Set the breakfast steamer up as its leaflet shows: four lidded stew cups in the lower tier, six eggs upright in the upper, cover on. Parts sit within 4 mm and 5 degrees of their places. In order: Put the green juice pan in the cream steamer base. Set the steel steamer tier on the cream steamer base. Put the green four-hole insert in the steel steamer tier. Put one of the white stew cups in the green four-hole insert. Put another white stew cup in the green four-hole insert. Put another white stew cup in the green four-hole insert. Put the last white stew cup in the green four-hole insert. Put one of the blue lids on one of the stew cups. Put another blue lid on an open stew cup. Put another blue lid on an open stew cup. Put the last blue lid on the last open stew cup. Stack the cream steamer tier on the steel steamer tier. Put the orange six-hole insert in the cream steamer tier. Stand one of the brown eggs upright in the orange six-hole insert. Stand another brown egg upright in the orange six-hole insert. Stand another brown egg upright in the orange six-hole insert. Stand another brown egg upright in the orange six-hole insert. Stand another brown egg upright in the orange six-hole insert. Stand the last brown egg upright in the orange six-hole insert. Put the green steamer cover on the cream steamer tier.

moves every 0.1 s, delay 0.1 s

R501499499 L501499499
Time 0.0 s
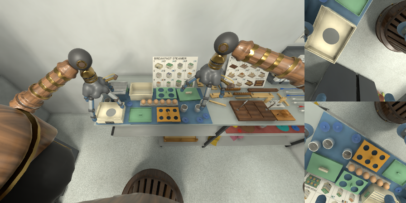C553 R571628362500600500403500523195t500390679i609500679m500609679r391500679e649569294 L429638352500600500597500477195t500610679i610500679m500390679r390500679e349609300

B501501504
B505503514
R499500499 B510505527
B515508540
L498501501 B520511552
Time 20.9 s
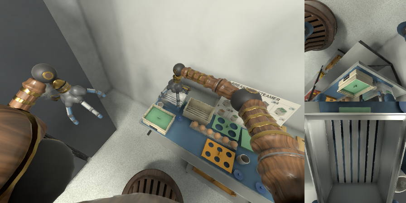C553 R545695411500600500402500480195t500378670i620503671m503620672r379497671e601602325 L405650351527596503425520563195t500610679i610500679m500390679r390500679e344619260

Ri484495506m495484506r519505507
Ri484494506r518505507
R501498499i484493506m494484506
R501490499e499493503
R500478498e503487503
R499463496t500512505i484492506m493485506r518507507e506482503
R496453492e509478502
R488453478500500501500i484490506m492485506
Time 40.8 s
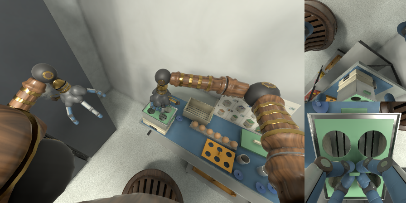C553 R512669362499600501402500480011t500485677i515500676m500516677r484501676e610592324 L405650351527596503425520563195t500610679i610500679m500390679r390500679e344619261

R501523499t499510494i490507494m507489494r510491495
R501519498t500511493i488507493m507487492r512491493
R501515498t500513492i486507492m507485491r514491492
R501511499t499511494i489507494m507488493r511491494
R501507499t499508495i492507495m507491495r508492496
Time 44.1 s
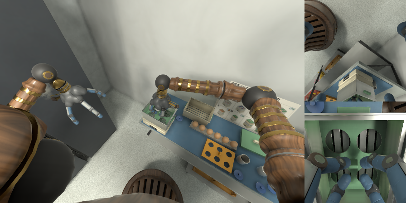C553 R513676362499600501402499480033t500473679i526500678m500526679r474500678e610596323 L405650351527596502425520563195t500610679i610500679m500390679r390500679e344619261

R504467512500479500500t500483500i518500500m500518500r482500500
R506474521500472500500t500483500i519500500m500519500r481500500e497475507
R507483527500469499500t500483500i518500500m500518500r481500500
R507489530500468500500r487500500
R507493529500467500500
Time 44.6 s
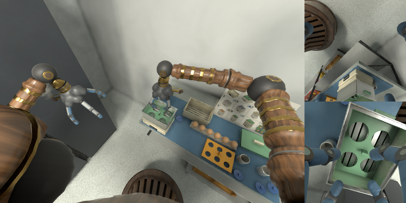C553 R515662371499600501418500443086t500447679i552500678m500552679r448500679e610584326 L405650351527596503425520563195t500610679i610500679m500390679r390500679e344619261

R508495528500467500500
R508496527501467500500e490491506
R508498528501467500500e489491506
R508499529501467500500e486495507
R509500531501467500500e486498506
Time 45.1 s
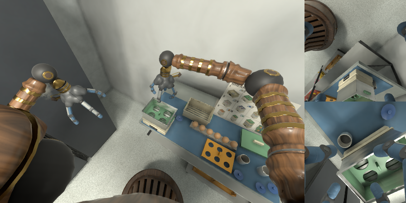C553 R519659389499600499474499403098t500441679i559500678m500559679r441500679e604579329 L405650351527596503425520563195t500610679i610500679m500390679r390500679e344619261

R509504532502469500500e485500506
R507521526502475500500e484508505
R505540516501483500500
R502551506501492500500
R501554500e489530498
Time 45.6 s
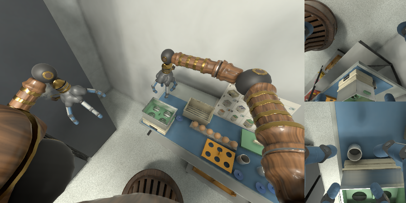C553 R522671403500600498520499402098t500441679i559500678m500559679r441500679e596586331 L405650350527596503425520563195t500610679i610500679m500390679r390500679e344619260

R501549498502500500500e490525498
R501540498
R501529498
R501520498
R501509498
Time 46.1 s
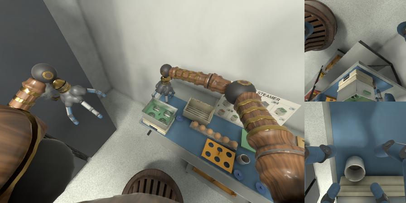C553 R522693403500600499520499402098t500441679i559500678m500559679r441500679e593596330 L405649350527596503425520563195t500610679i610500679m500390679r390500679e344619260

hold
hold
R500499499
hold
Rt500475500i516500501m500501500
hold
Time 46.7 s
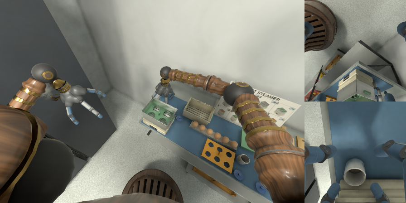C553 R522695403500600500520500402098t500441679i559500678m500559679r441500679e593597330 L405650350527596503425520563195t500610679i610500679m500390679r390500679e344619260

R501499498t500475499i516500501
Rt500475495i516500499
Rt500475494i517500499
Rt500475492i517500498
Rt500482494i517500497
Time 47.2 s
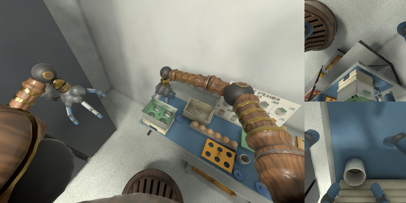C553 R522695403500600500520500402141t500399675i584500679m500560679r441500679e593597329 L405650350527596503425520563195t500610679i610500679m500390679r390500679e344619260

Rt500488496i516500496
Rt500492498i516500496
Rt500493498i516500495
Rt500493498i516500494
Rt500493497i516500493
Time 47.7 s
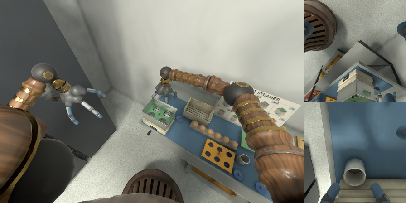C553 R522695403500600500520500402163t500377668i609500674m500560679r441500679e593597329 L405650350527596503425520563195t500610679i610500679m500390679r390500679e344619260

Rt500493497i513500494
R501503499t500497499i507500497
R501510500t500497499i504500498
R501514499t500497499i503500499
R501514499i503500499
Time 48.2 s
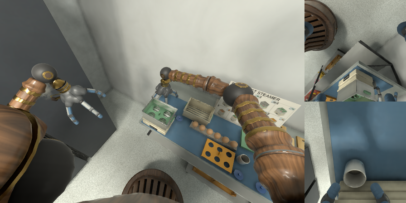C553 R523697403500600500520500402171t500369666i626500667m500560679r441500679e592599329 L405650350527596503425520563195t500610679i610500679m500390679r390500679e344619261

R500512499t500497499i503500499
R500509499t500497498i503500499e492503501
R501505499t500497498i503500499
Rt500496498i503500499
Rt500497498i503500499
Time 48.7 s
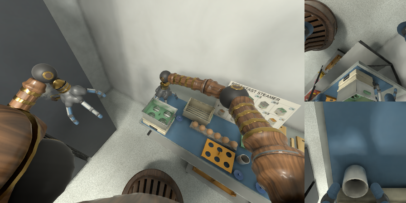C553 R522704403500600500520500402176t500364663i631500665m500560679r441500679e590601329 L405650350527596503425520563195t500610679i610500679m500390679r390500679e344619260

Rt500497498i503500498
R501499498t500497497i503500498
Ri503500498m500497501r503500501
Rt500497498i502500499
Rt500498498i502500499m500496501r504500501
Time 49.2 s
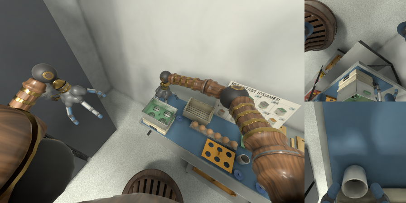C553 R523704403500600500520500402181t500359659i635500663m500559679r441500679e590602329 L405650350527596503425520563195t500610679i610500679m500390679r390500679e344619260

Ri502500499m500495500r505500500
Rt500499499i502500499m500495500r505500500
Rt500502501i502500499m500495500r505500500
Rt500502501i502500499m500495500r505500500
Ri502500499m500495500r505500500
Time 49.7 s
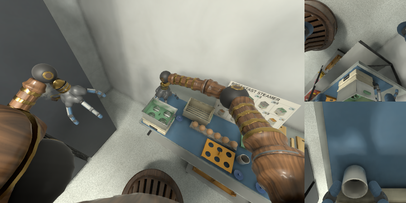C553 R523704403500600500520500402176t500357658i638500662m500553680r448500680e590602329 L405650350527596503425520563195t500610679i610500679m500390679r390500679e344619260

Rm500495499r506500499
Rm500495499r507501498
Rm499494499
R501499499m498494498r507503498
Rm496493498r506504499
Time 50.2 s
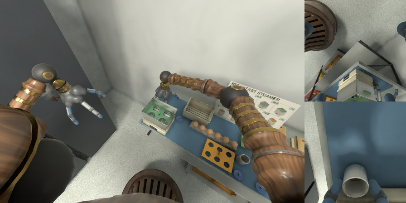C553 R523704403500600500520500402169t500359658i640500660m502548679r453499679e590602329 L405650350527596503425520563195t500610679i610500679m500390679r390500679e344619260

R500494499m496495499r504504499
R501485499m497497500r503503500
R501473499
R501463499m498496499
R500454498e506477505
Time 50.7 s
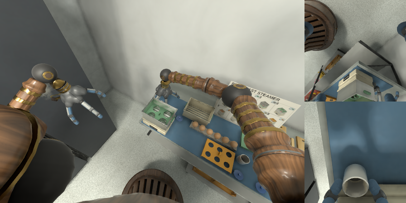C553 R523698403500600500520500402170t500359658i640500660m501548680r453499680e592599329 L405650350527596502425520563195t500610679i610500679m500390679r390500679e344619260

R501447499r504502499e506471506
R500443498499497500500e505470505
R498441497499491500500e504470504
R495442492499484500500e502471504
R490444486499479499500e499470504
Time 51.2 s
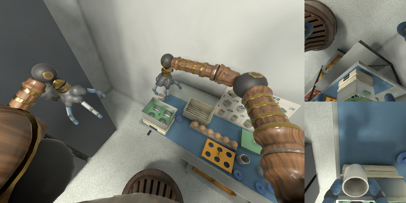C553 R522670402500600501526501403169t500359658i640500660m501548680r453498680e598583331 L405650350527596502425520563195t500610679i610500679m500390679r390500679e344619260

R483453477499476499500e496475504
R476467468498475499500e494483503
R474485465498478499500e492492503
R476502469499482500500e491502503
R484516477499486500500e492511502
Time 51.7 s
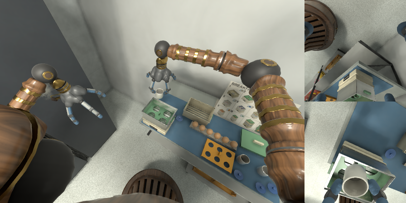C553 R512649390501600500564499423169t500359658i640500660m501548680r453498680e598571332 L405650350527596503425520563195t500610679i610500679m500390679r390500679e344619261

R493523488499491500500e494513501
R498522495499495500500
R500517497
R500510498
hold
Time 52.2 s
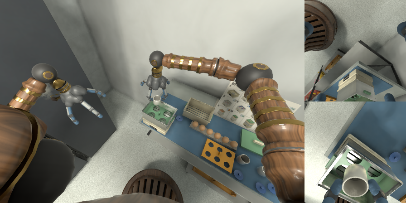C553 R507659384502600499575498434169t500359658i640500660m501548680r453498680e596577332 L405650350527596502425520563195t500610679i610500679m500390679r390500679e344619260

hold
R501499498
hold
R501503499500500501500
R501509499
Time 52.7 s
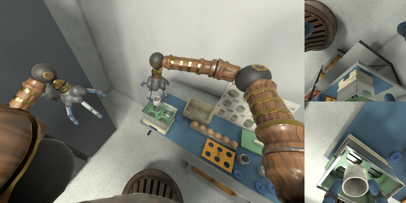C553 R507661384502600499575498434169t500359658i640500660m501548680r453498680e596578332 L405650350527596503425520563195t500610679i610500679m500390679r390500679e344619261

R501516499501500501500
R501522499
R501525499e495512500
R501525499
R501523499
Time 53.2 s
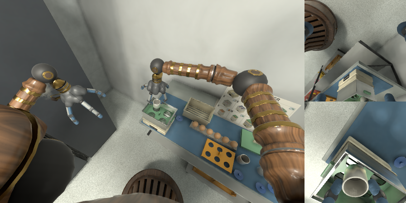C553 R507672384501600500575499434169t500359658i640500660m501548680r453498680e596584332 L405649350527596503425520563195t500610679i610500679m500390679r390500679e344619261

R501520499
R501517498
R501513498
R500510498
R500507498
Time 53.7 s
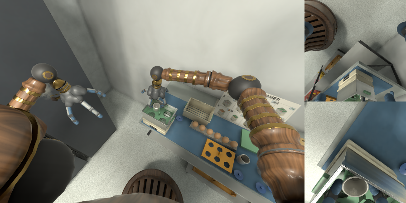C553 R507682384501600500575500434169t500359658i640500660m501548680r453498680e594590331 L405649350527596503425520563195t500610679i610500679m500390679r390500679e344619260

R500504499
hold
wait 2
Rm500510500r490500500
hold
Rm500510500
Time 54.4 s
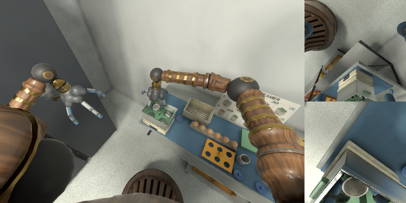C553 R507684384501600500575500434171t500359658i640500660m501549680r452498680e594591331 L405649351527596503425520563195t500610679i610500679m500390679r390500679e344619261

Rr493500500
Rm499501500r497501500
Rm499499499r499501499
hold
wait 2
R502487498500501500500e501493501
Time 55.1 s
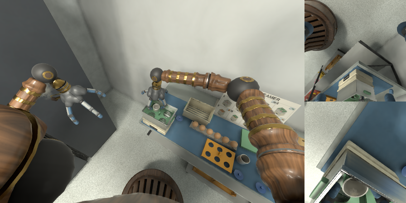C553 R507684384501600500575500434179t500359658i640500660m500557679r443499679e594591331 L405649351527596503425520563195t500610679i610500679m500390679r390500679e344619261

R505473496500502500500e506485501
R515464490500504500500e519480497
R527463483500506500500e530482492
R540468475500507500500e542484485
R549476469500508500500e550486478
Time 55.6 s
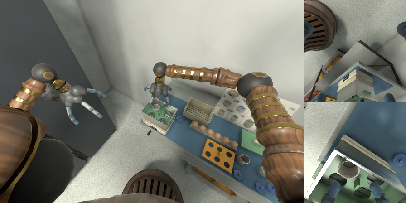C553 R513671380501600501571500429179t500359658i640500660m500557679r442499679e604583329 L405650350527596502425520563195t500610679i610500679m500390679r390500679e344619260

R555485466499510500500e552493472
R556491466499511500500e551495468
R555495466499511500500e550496464
R555498465499511500500e546500461
R556499465499512499500e545500457
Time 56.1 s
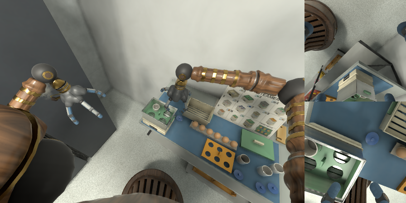C553 R541662363500600503557502418179t500359658i640500660m500557679r442499679e632578312 L405649351527596503425520563195t500610679i610500679m500390679r390500679e343619261

R556500465500512499500e542499454
R556500465500512500500e540496450
R556500465499513500500
R556500465499513499500
R556500465500513499500
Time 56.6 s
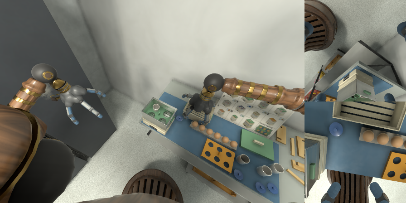C553 R571662344501600503536503407179t500359658i640500660m500557679r442499679e656577284 L404650351527596503425520563195t500610679i610500679m500390679r390500679e343619261

R556501466500513499500e527495438
R556501466500513499500e522492438
R555502465500513499500e517493437
R555503466500513500500e512495436
R555505466500512499500
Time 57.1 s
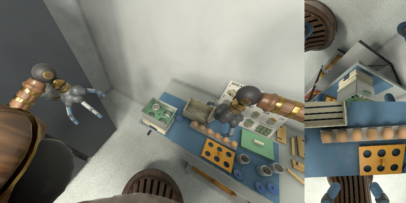C553 R601663326503600504512504401179t500359658i640500660m500557679r442499679e669574248 L404649351527596503425520563195t500610679i610500679m500390679r390500679e343619261

R554508466500512499500
R553510467500512499500
R553513467500511499500
R552518467500511499500
R550522469500510499500
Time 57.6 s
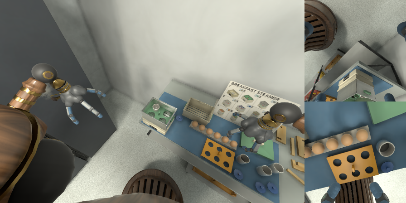C553 R631668308504600504489504401179t500359658i640500660m500557679r442499679e670573213 L404649351527596503425520563195t500610679i610500679m500390679r390500679e343619262

R545529472500509499500
R538535476500509499500e495501479
R527537483500507499500e499496494
R517534489500505499500e499506499
R508529494501504499500e498515500
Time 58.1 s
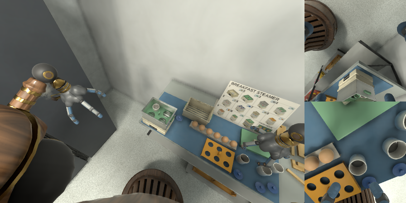C553 R653685294505600503473504404179t500359658i640500660m500557679r442499679e667575197 L404649352527596503425519563195t500610679i610500679m500390679r390500679e343619262

R503521497
R499511498500501499500
hold
hold
R500499500
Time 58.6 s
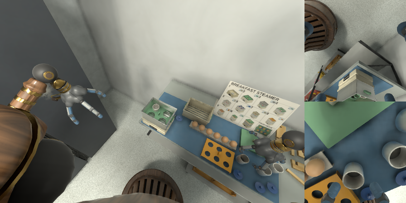C553 R655695292506600503469505405179t500359658i640500660m500557679r442499679e666581197 L404650351527596503425520563195t500610679i610500679m500390679r390500679e343619262

R500500500
R497506499
R494512498
R495515499
R497514499
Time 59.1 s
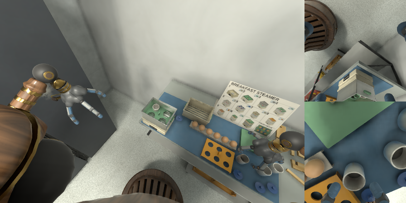C553 R654698292506600503469505405179t500359658i640500660m500557679r442499679e666583198 L404650351527596503425520563195t500610679i610500679m500390679r390500679e343619262

R499511499
R499507499
R499503499
hold
hold
